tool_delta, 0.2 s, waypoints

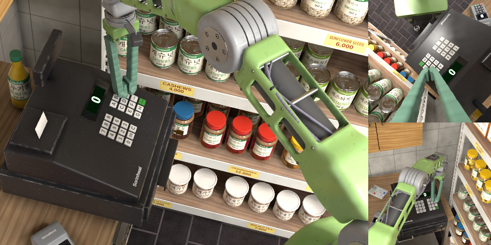R -16 1189 1004, 8 99 -8, -81 2 -58, 0. Camera 2110, 9 79 60, 99 -11 0

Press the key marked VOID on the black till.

R502500498
